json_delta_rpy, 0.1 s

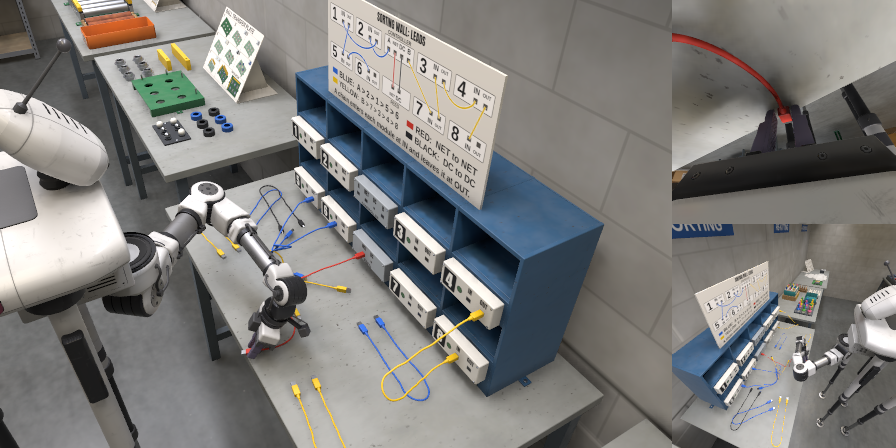R 468 -47 15, -42 20 -89, -43 -90 0, 21. Base. Camera 175 -976 1173, 39 68 -62, 87 -50 0

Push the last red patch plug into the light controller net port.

{"arm": {"grip": 0.00}}
